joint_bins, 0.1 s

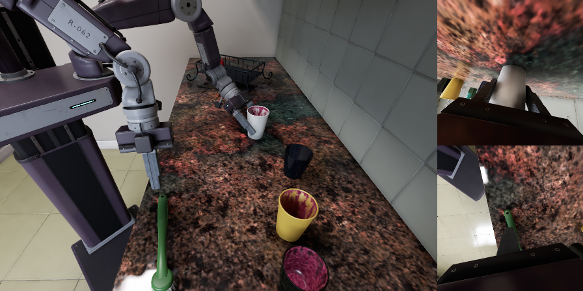R joints -49 56 79 -21 45 101, 415 123 93, 21 -15 -97, 59 80 1, 0. L joints 70 72 91 101 50 -160, 407 563 42, 82 4 -57, -5 100 0, 69. Torso joints 812. Camera 763 -13 478, -55 56 -62, 72 70 -1

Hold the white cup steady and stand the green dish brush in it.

131 128 127 128 127 121 93 128 128 128 128 128 128 146 128
